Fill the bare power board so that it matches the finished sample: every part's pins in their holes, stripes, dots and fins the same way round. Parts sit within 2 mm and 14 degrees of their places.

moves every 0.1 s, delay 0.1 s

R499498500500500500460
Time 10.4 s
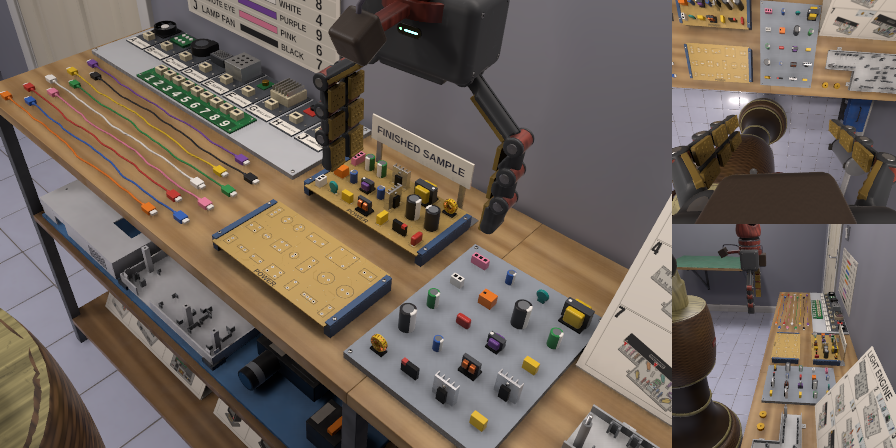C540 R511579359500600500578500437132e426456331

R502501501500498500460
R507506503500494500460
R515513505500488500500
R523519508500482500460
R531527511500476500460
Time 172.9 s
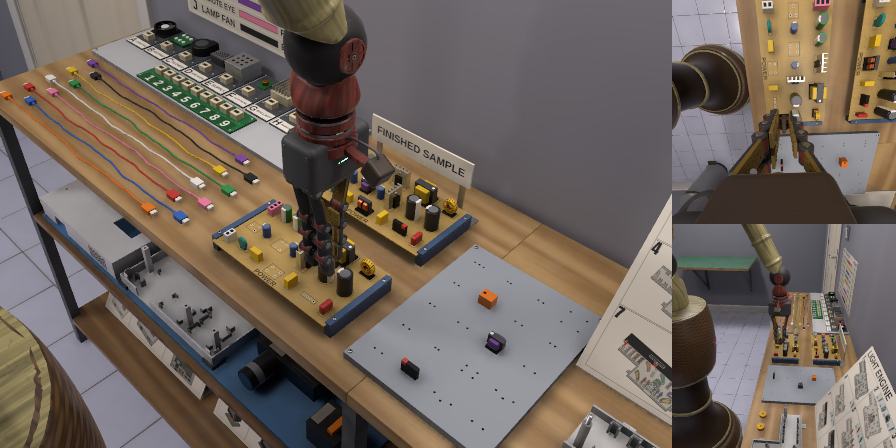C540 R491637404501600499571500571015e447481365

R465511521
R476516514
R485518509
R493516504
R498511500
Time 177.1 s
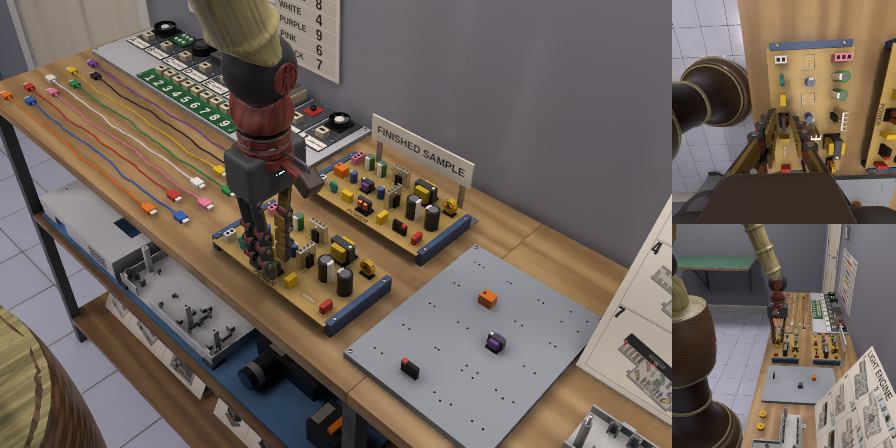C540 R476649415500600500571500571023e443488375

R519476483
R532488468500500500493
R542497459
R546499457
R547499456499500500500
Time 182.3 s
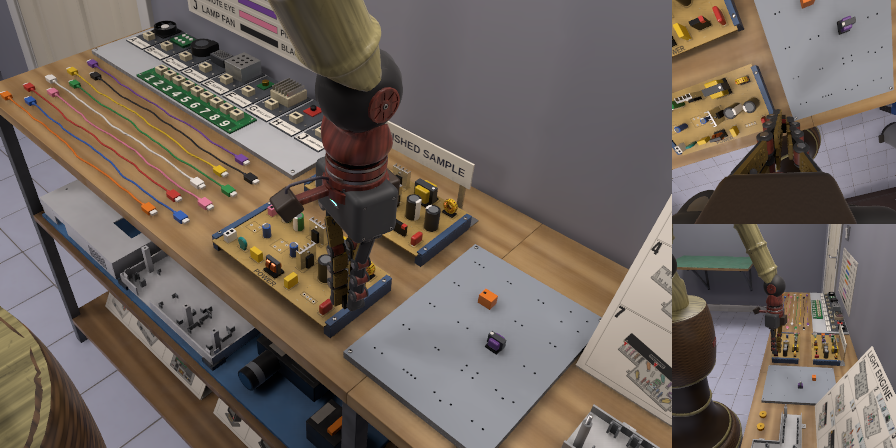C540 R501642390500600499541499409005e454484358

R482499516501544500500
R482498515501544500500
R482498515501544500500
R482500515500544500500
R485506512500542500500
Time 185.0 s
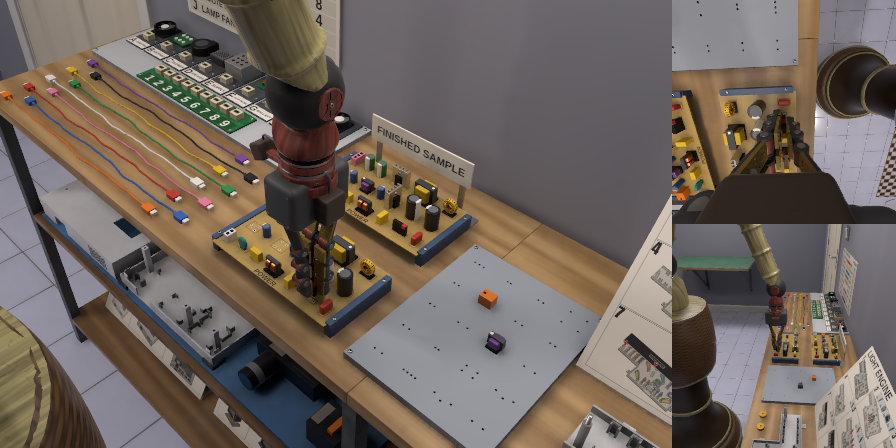C540 R488650402500600500429500429005e451488369

R499503499
R500503499
R500502499
R500502499
R499501499
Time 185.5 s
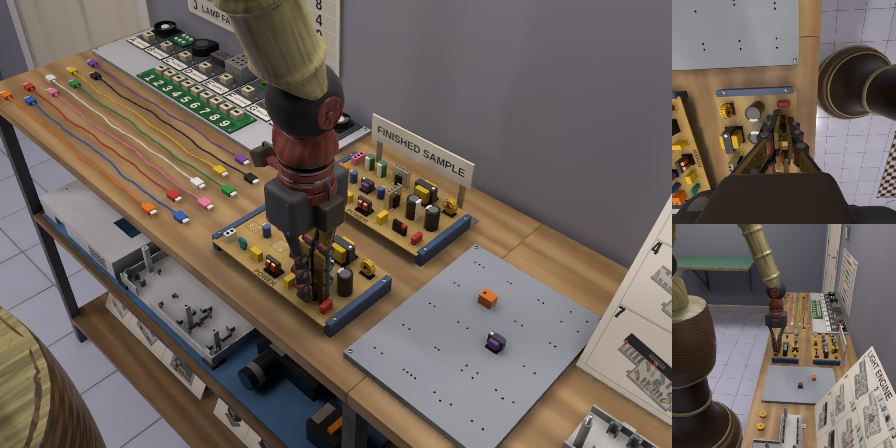C540 R488652402500600500429500429005e452490369

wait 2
R500499499
hold
R500499499500500500510
R500498499500500500507
hold
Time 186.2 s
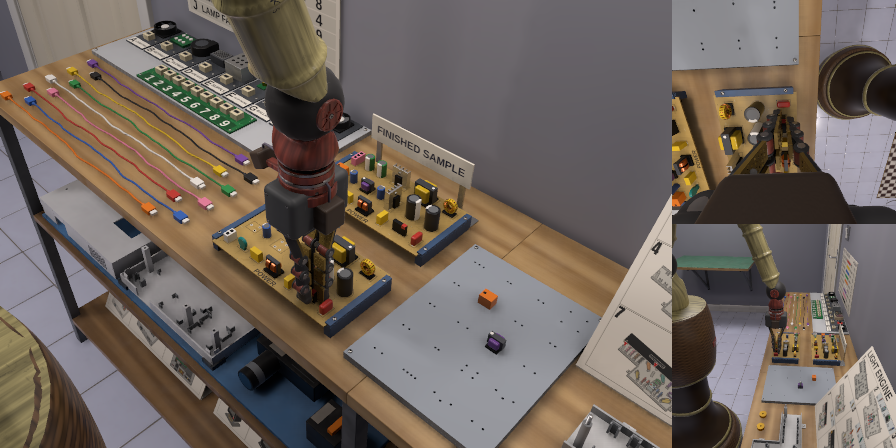C540 R488653402500600500429500429005e452490370

hold
hold
hold
hold
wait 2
R499491499
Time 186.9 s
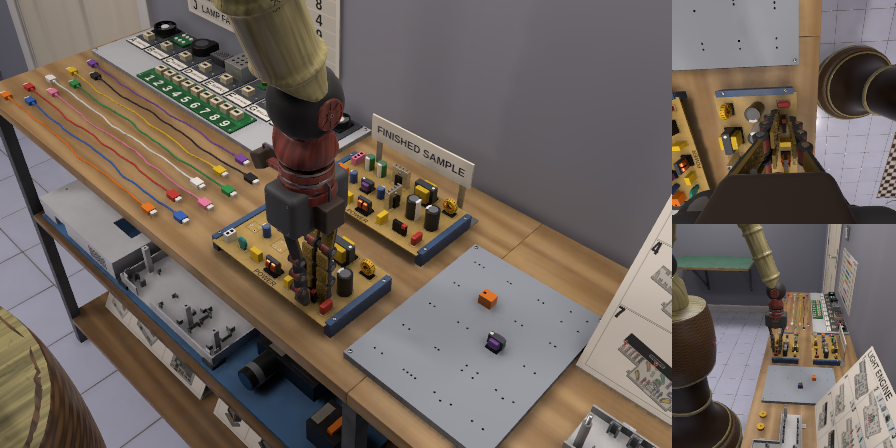C540 R488652402500600500429500429013e452490370

R500483499
R501472499
R506469497
R524475492
R543487486500500501515
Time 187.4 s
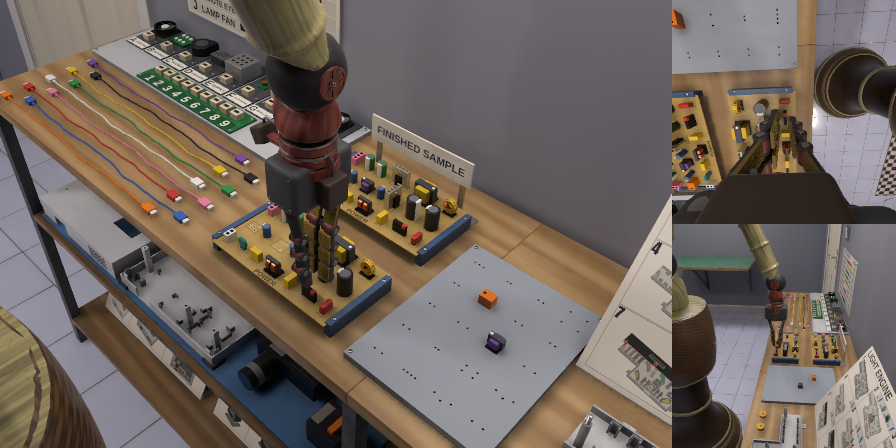C540 R490642402501600500429501429013e448484366

R557496482
R561498481
R561499480
R560498480
R557500481
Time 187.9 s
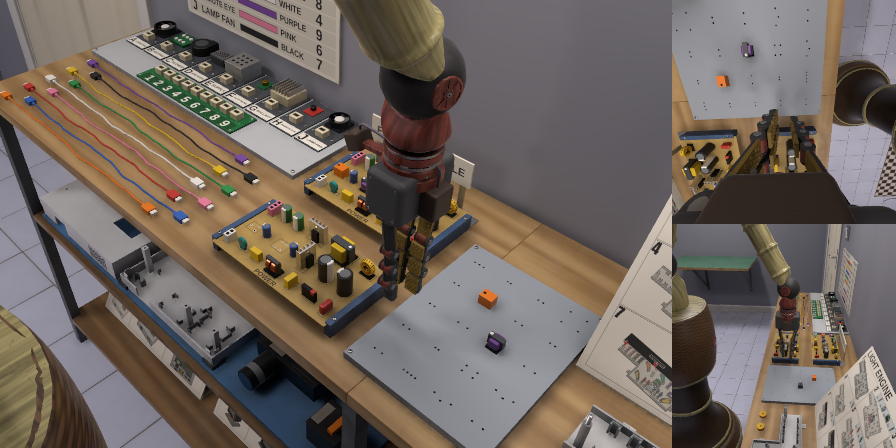C540 R519640393499600500429499429022e461488360

R553501483
R546505485
R539508487
R528513491
R519515494
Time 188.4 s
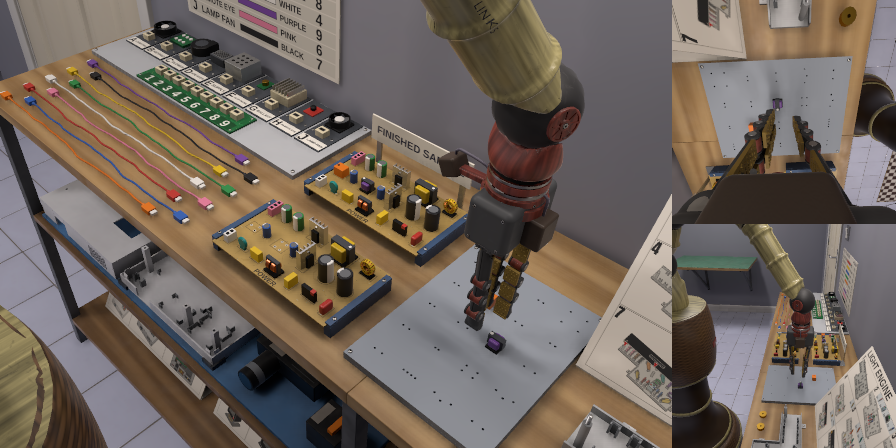C540 R543643385499600500429499429028e475498355

R509514497
R503510498
R500504500
hold
hold
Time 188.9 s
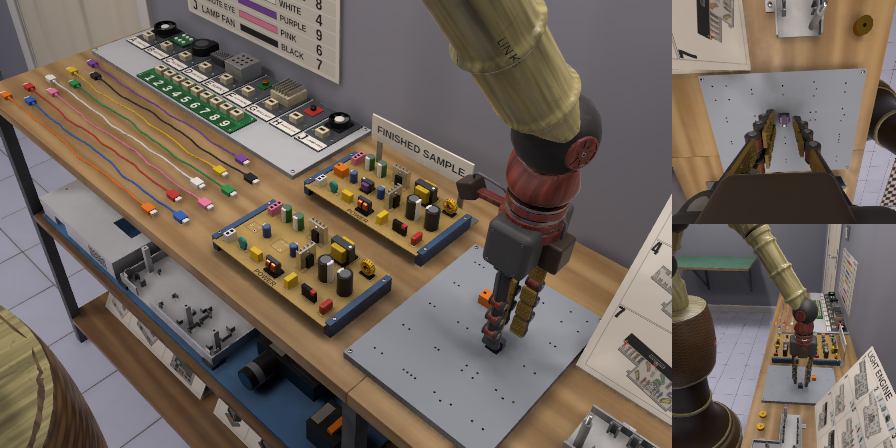C540 R547649383500600500429500429028e480504355

hold
hold
hold
R497498500
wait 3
R499505500
R499512500500500500472
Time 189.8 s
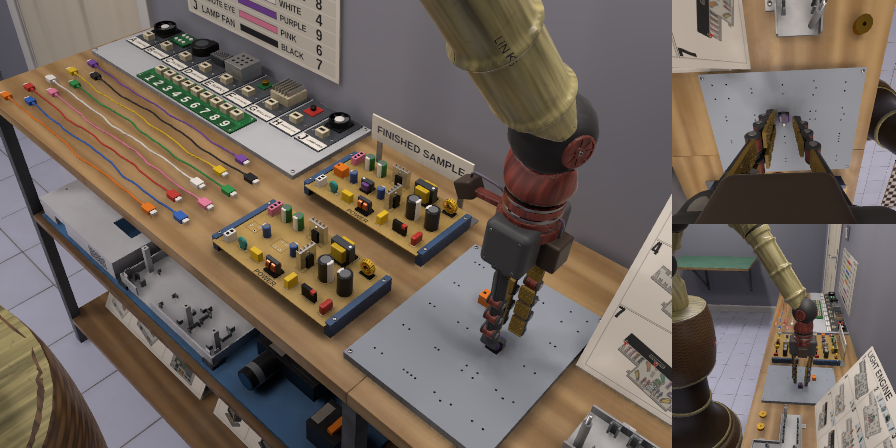C540 R547649384500600500429500429028e480504355

R498512499
R499506500
R499501500
hold
hold
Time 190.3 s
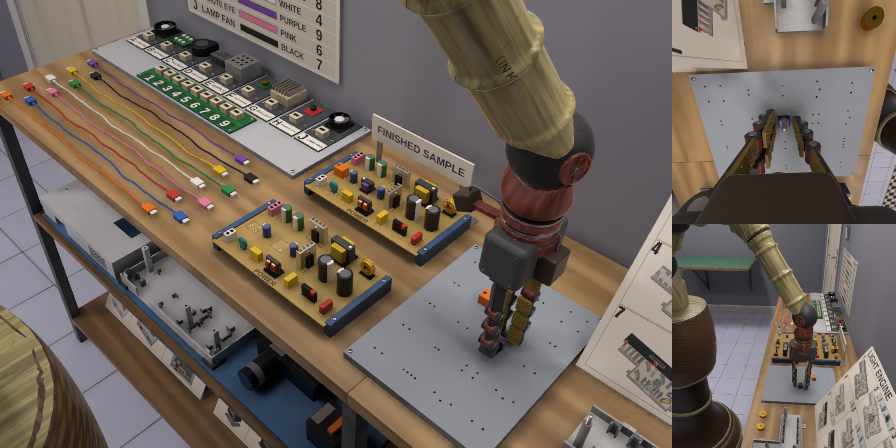C540 R547654384499600500429500429026e482507356

hold
hold
hold
hold
R498490499
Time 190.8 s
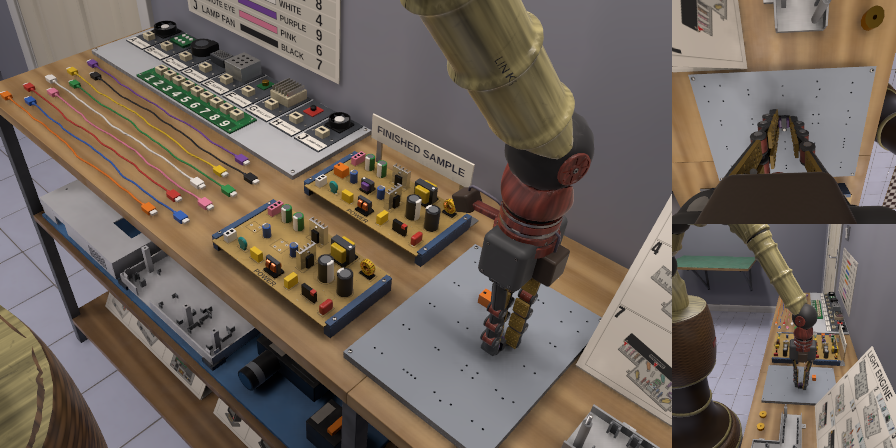C540 R547654384500600500429500429017e482507356

R497481500
R492471504
R482467510
R468468520
R455473528
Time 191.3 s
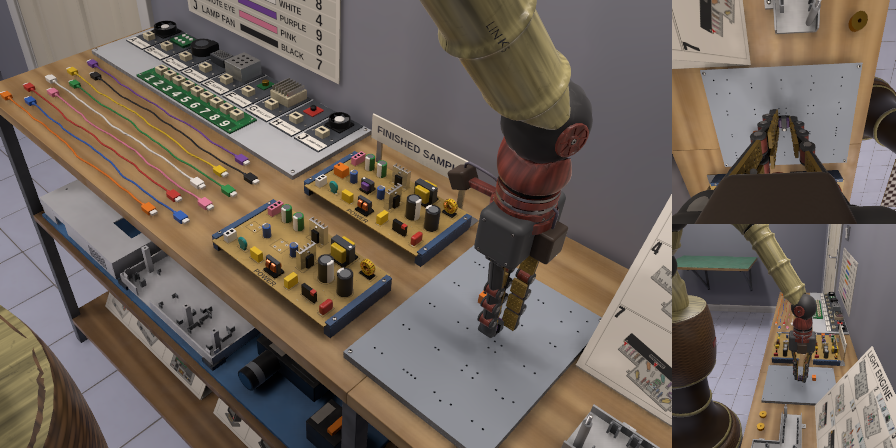C540 R544645385500600500429500429017e477500356

R446482533
R443489535
R442495535
R442497535
R442498535
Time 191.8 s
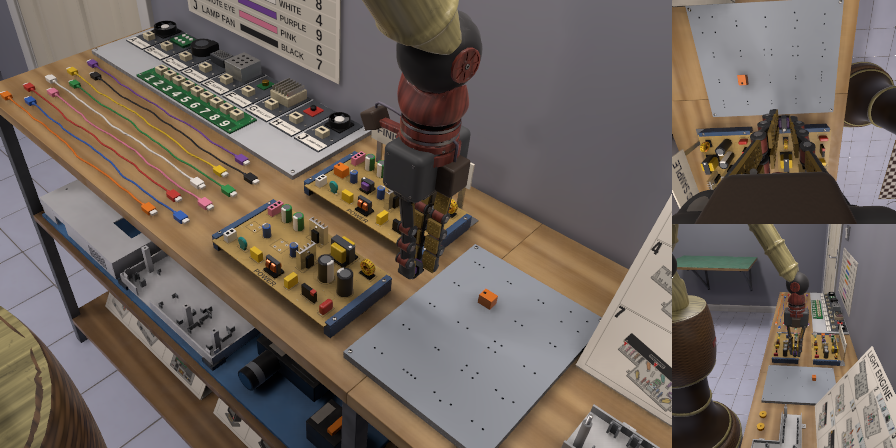C540 R518637402501600500429500429017e461489363

R441499535
R442500535
R446500533
R452504529
R460508524
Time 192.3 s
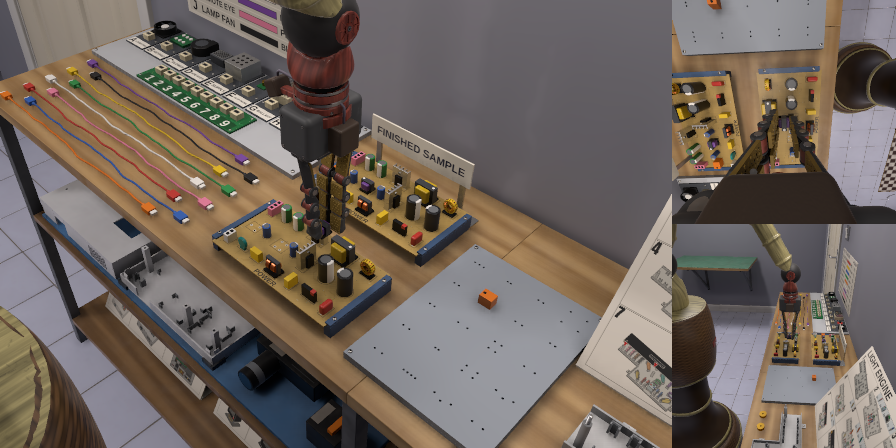C540 R490637420501600499429500429017e446485373

R472515516
R484520509
R494519504
R499513501
R500506499
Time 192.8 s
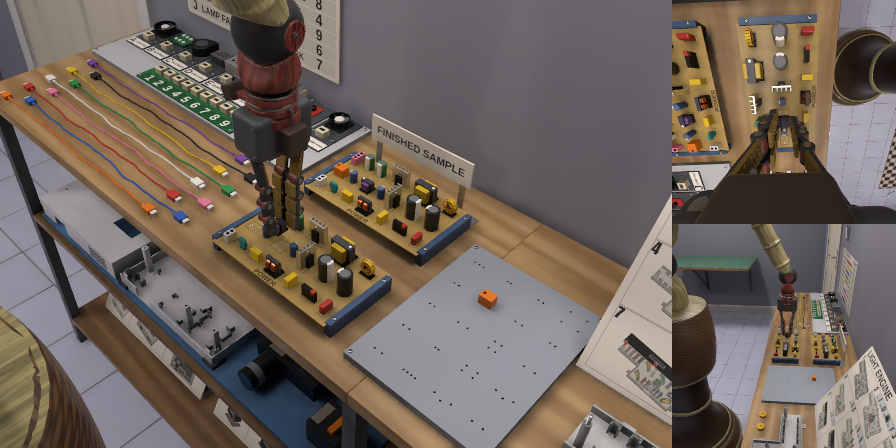C540 R477645428500600500429499429017e442489380

hold
hold
hold
hold
hold
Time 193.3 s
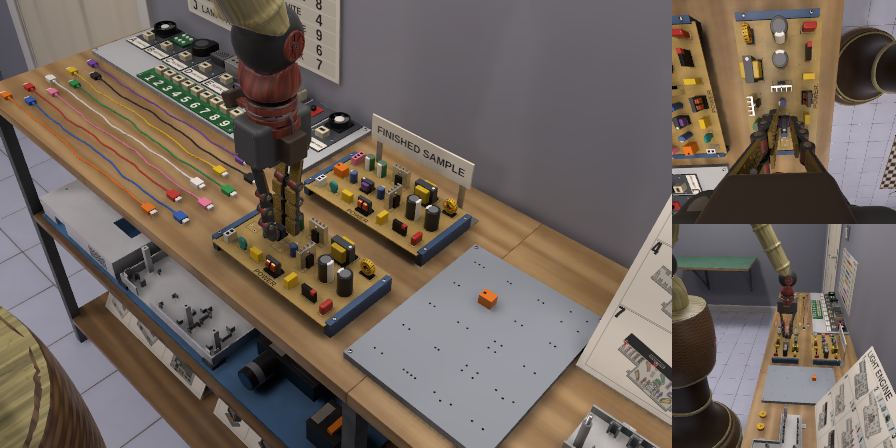C540 R477647428500600500429500429017e443490381

hold
R501498498
R502498497
hold
hold
hold
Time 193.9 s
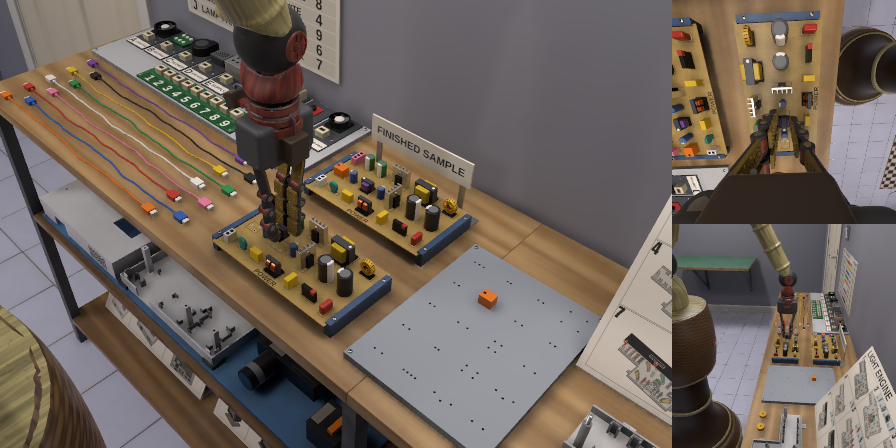C540 R477647428500600500429500429017e443490381

R500499499
R500501499
R500503499
R500504499
R500504499
R500503499
R500503499
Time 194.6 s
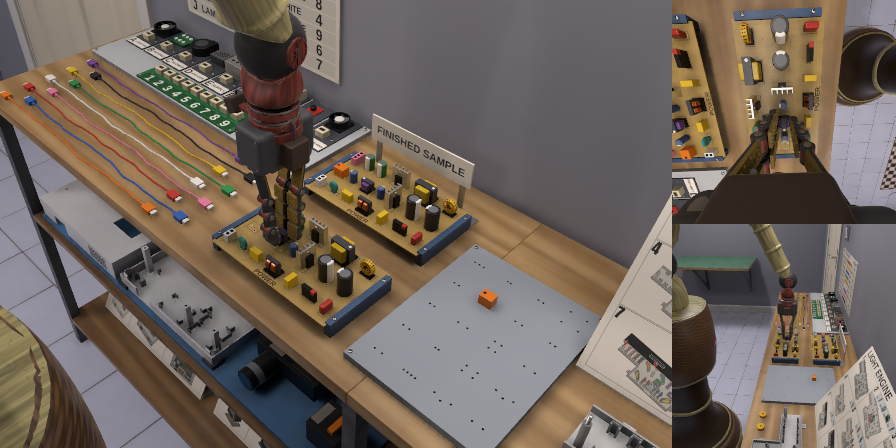C540 R477649428500600500429500429017e444492382

R500503499
R500503498
R500502498
R500502499
hold
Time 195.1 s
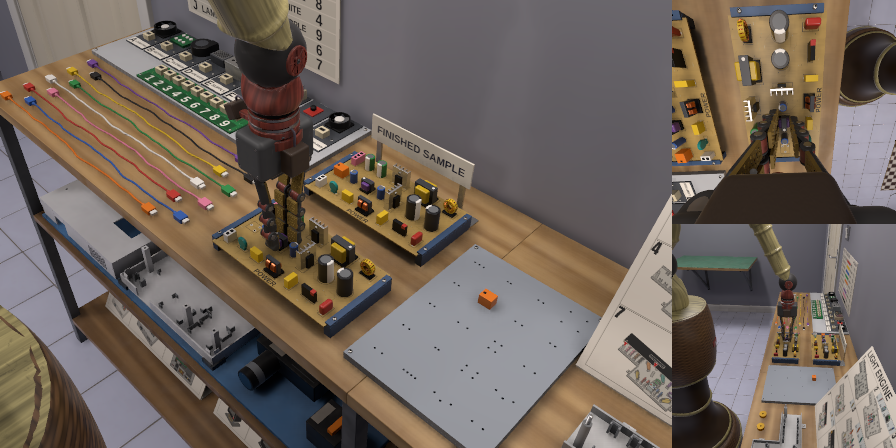C540 R477651428500600500429500429017e444493383

hold
R500499499500500499510
R500498499500500500507
R500498499500500500500
hold
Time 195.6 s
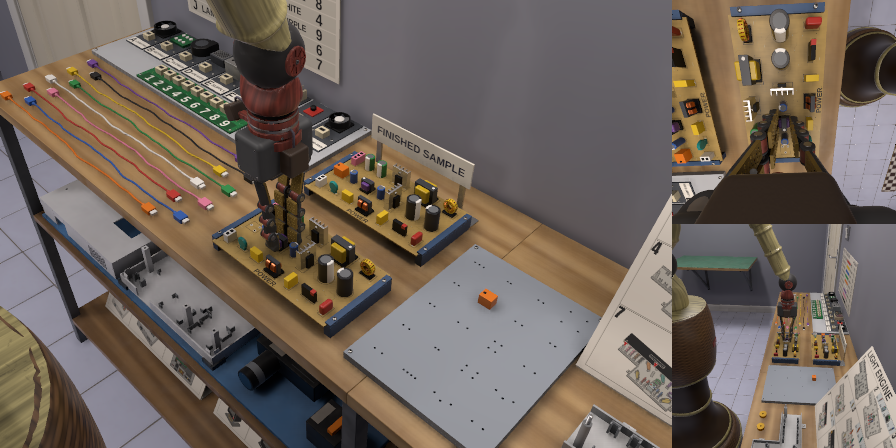C540 R477652428500600500429500429018e444494383

hold
R500498498
hold
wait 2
R500491499
R501482498
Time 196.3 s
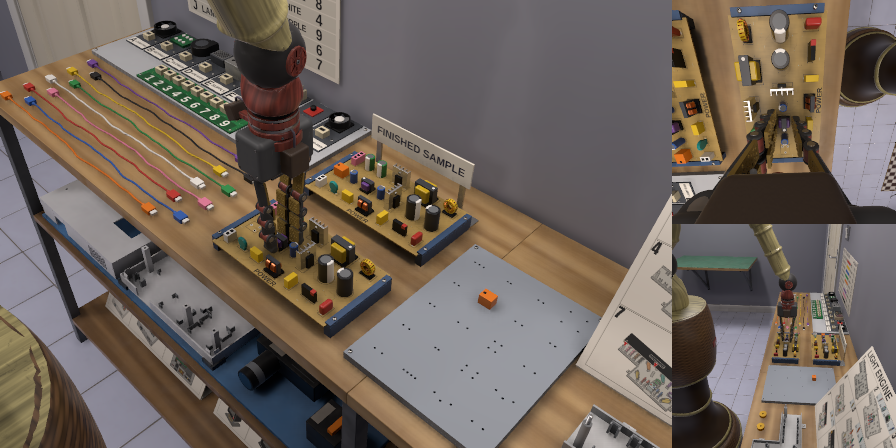C540 R477652428500600500429500429024e444494383

R509472496
R519470492
R538478486
R553489480
R563497477500500500503
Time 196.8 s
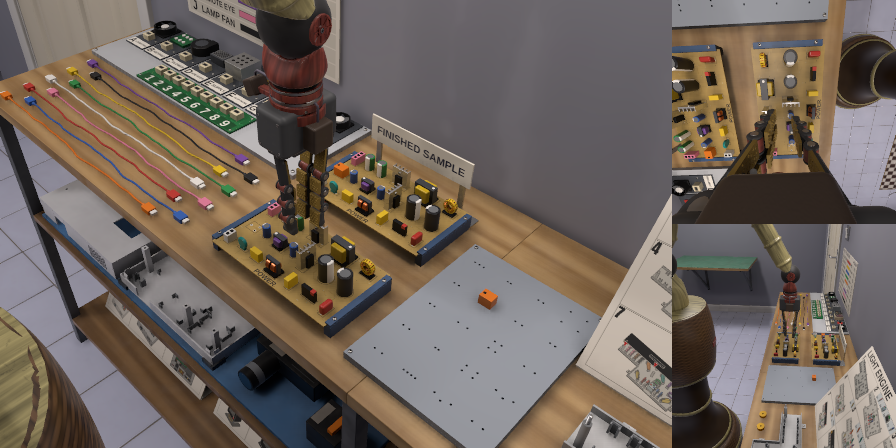C540 R488640424500600500429500429024e445487377

R566498476
R566498476
R566498475
R564500476
R562501477
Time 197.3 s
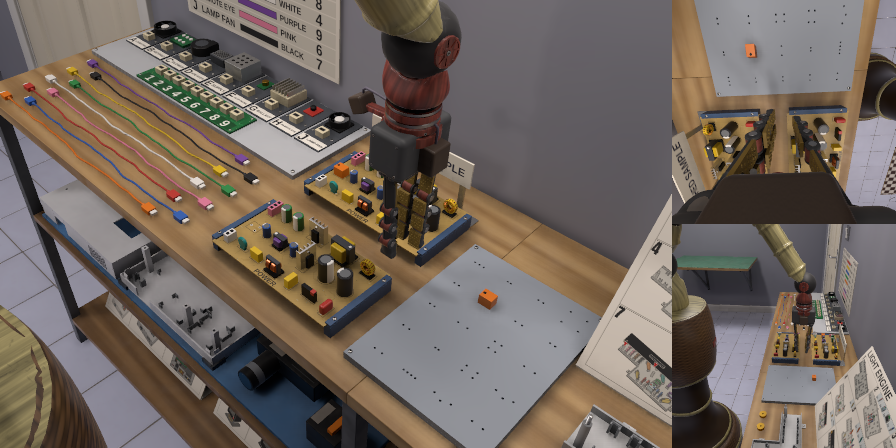C540 R521640412499600501429500429027e462493370

R555506480
R547510483
R533515487
R522517491
R511516496
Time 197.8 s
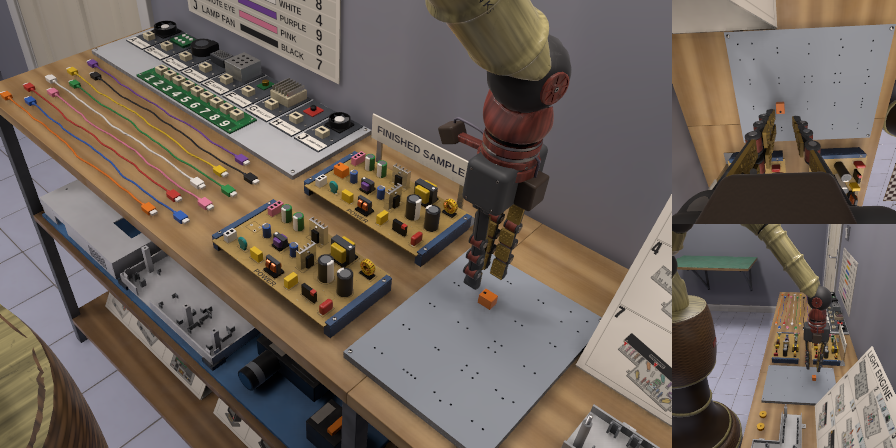C540 R545645403499600500429500429027e477504365

R504512499
R500506500
hold
hold
R499498499500500500500
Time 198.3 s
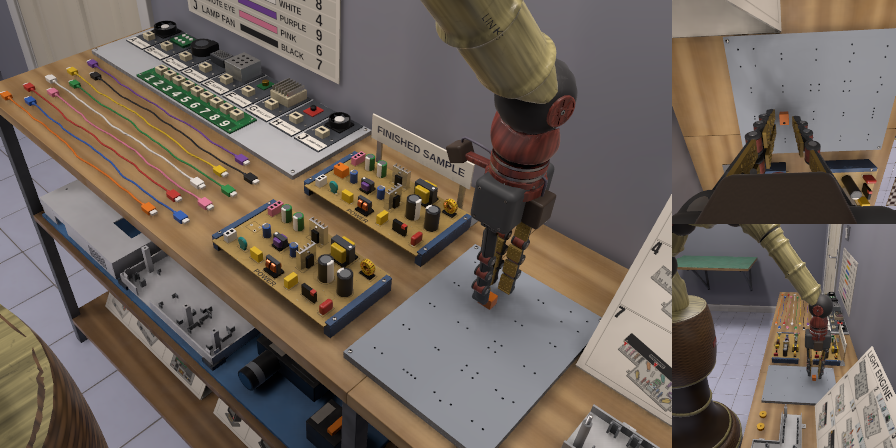C540 R547650402500600500429500429027e480509365

hold
hold
R498504500
R498509500500500500473
R498510500
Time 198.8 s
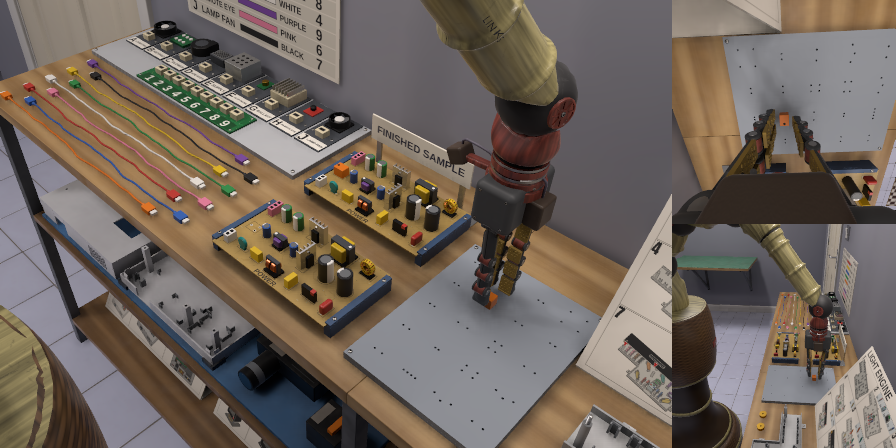C540 R547652402500600500429500429027e480509365

R499505500
R499501500
hold
hold
hold
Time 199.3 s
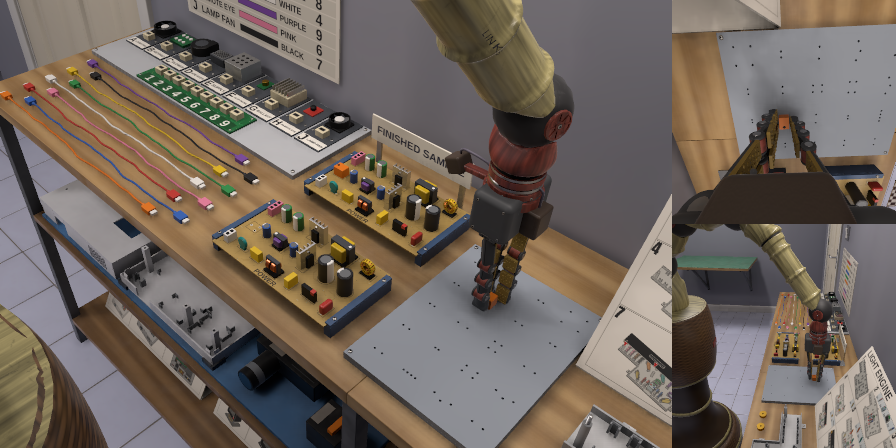C540 R547654402500600500429500429016e481512366

hold
hold
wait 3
R497497501
hold
hold
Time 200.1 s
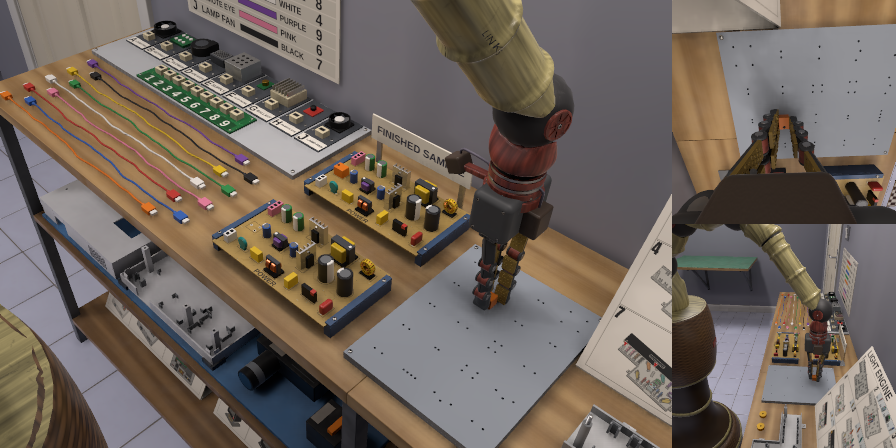C540 R547654402500600500429500429015e481511366

hold
R498491500
R497483500
R492473503
R484468506
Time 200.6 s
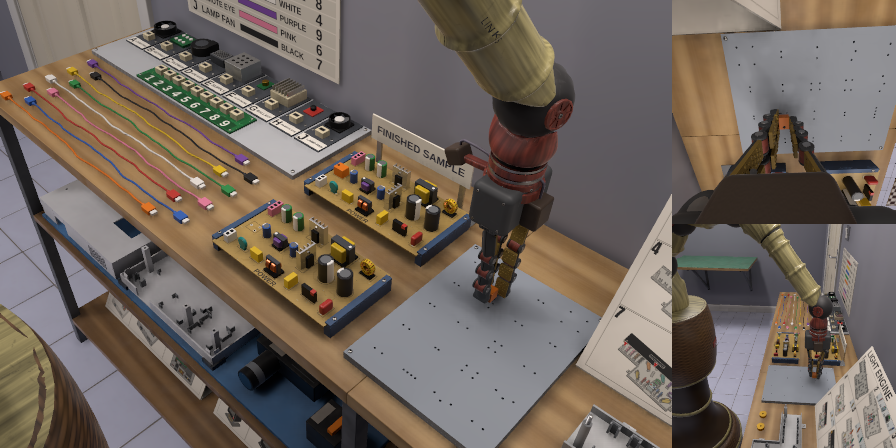C540 R547650403500600500429500429015e480509366

R471468513
R457473518
R446481522
R442487525
R440493525
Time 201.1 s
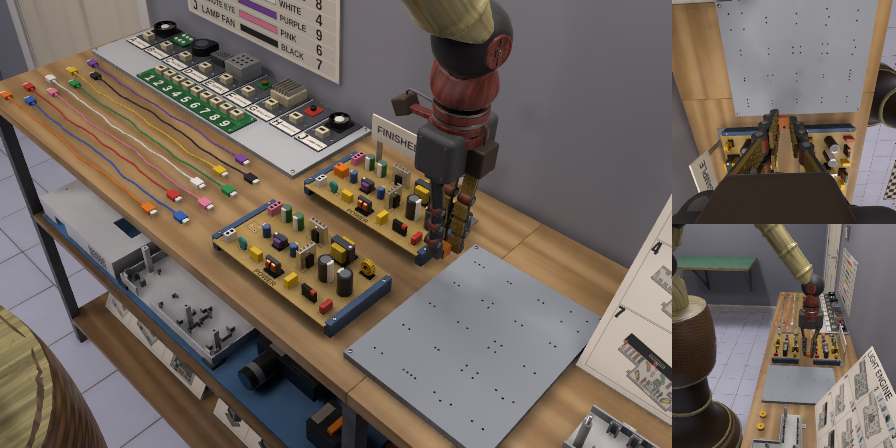C540 R528638411501600500429501429015e467496367

R440497525
R441498525
R441498525
R440498525
R441499525
